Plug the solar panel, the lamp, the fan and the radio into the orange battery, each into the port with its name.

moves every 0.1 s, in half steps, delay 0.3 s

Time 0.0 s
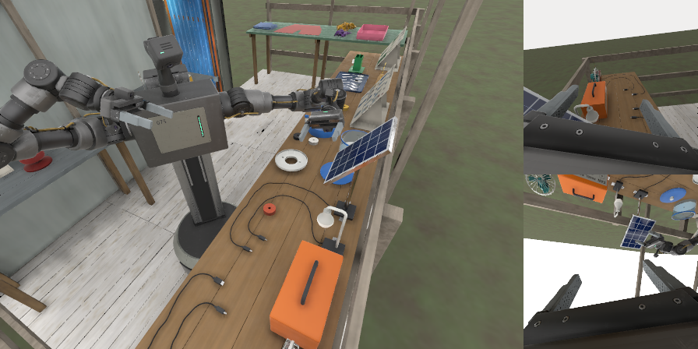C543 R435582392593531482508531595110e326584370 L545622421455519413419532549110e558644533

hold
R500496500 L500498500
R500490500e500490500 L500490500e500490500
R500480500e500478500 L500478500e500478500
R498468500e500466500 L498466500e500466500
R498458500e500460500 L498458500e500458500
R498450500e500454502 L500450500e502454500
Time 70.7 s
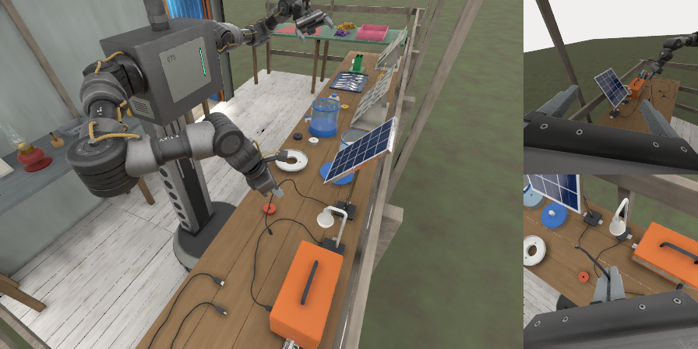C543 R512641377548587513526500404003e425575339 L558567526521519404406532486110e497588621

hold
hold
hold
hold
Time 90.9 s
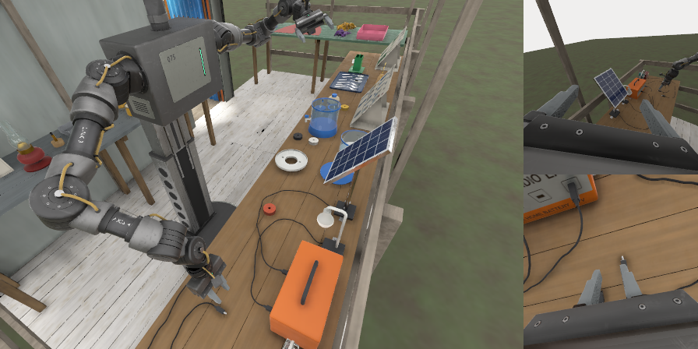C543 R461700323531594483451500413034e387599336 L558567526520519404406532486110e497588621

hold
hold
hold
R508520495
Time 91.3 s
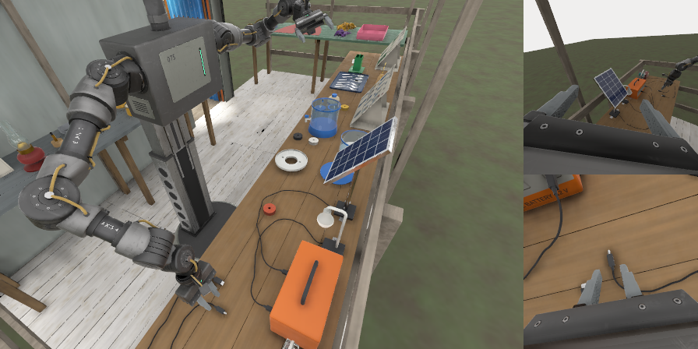C543 R457702321531594483451500413034e385599336 L558567526521519404406532486110e497588621

R513540493
R515546493
R513538491498500500496
R510530493
R508524497
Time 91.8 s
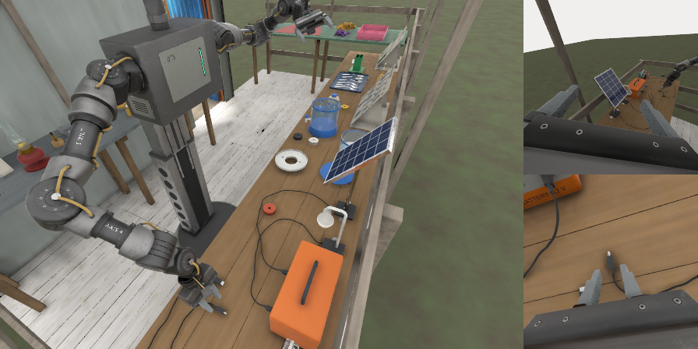C543 R459707320531594483451500413034e389603338 L558567526521519404406532486110e497588621

R504514498
hold
hold
R500500500500500500470
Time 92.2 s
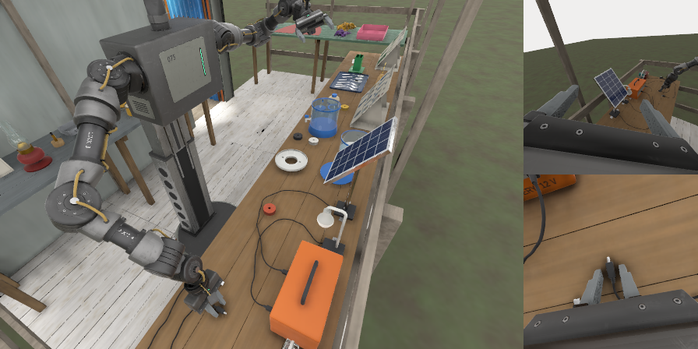C543 R461713319531593483452500413030e393607339 L558567526521519404406532486110e497588621

hold
hold
hold
hold
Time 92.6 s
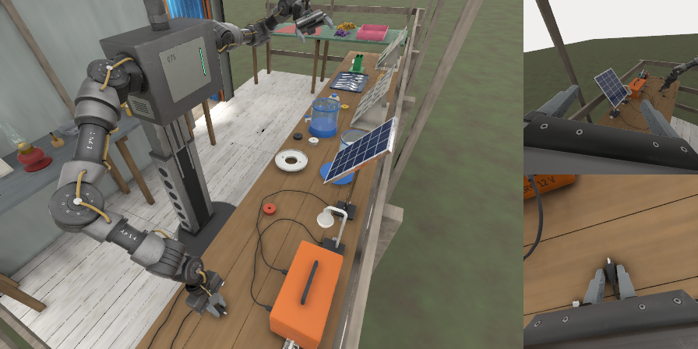C543 R461713319531593483452500413013e393607339 L558567526521519404406532486110e497588621

hold
R511478511
R524456526e505474490
R539436539
R548428546500498500500
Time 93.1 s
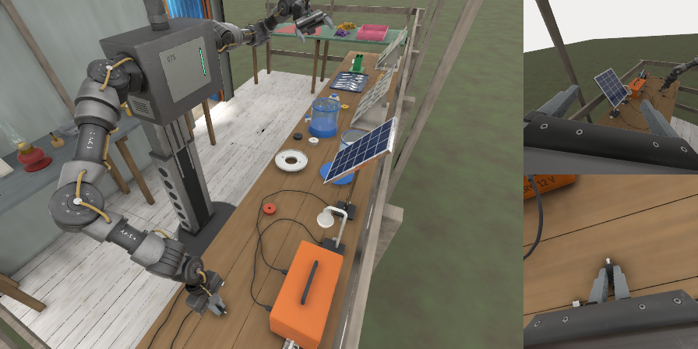C543 R462712320531593483452500413012e393607339 L558567526521519404406532486110e497588621

R558434556
R565448563
R576468572502498500500
R578484576e577508516
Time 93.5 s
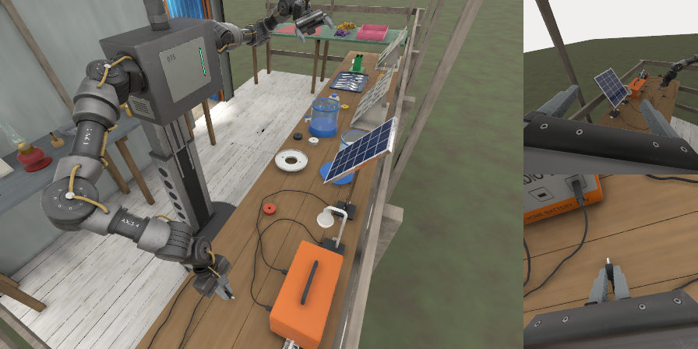C543 R471698329532593482452500412012e396601337 L558567526521519404406532486110e497588621

R583494582500498500500e588512523
R583496582
R583500582500498500500
R580502576500498500500
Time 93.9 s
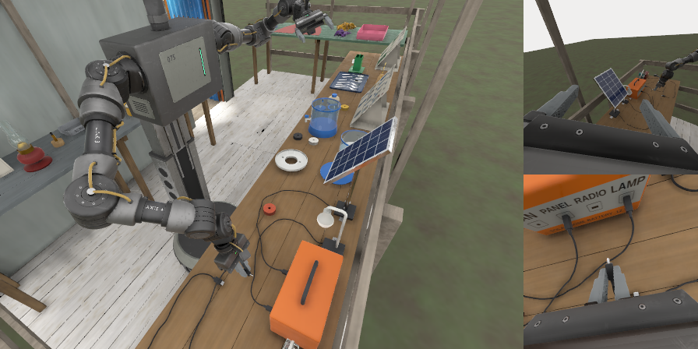C543 R487694344532593483453500412012e411602340 L558567526521519404406532486110e497588621

R577510560500498500500
R571518541
R561524513500498500500e559508538
R551526490
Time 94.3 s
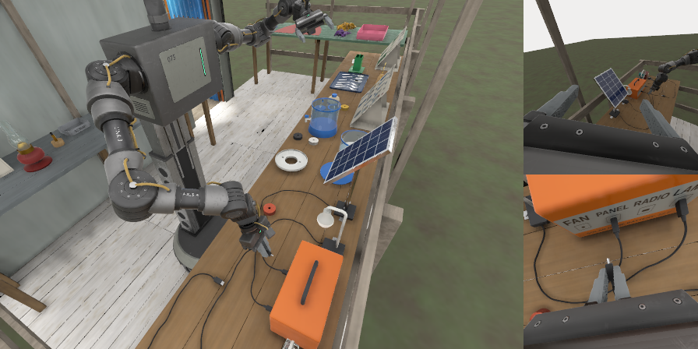C543 R504695360532593484454500411012e428607349 L558567526521519404406532486110e497588621

R542518479
R533510481
R521500488
R508498495
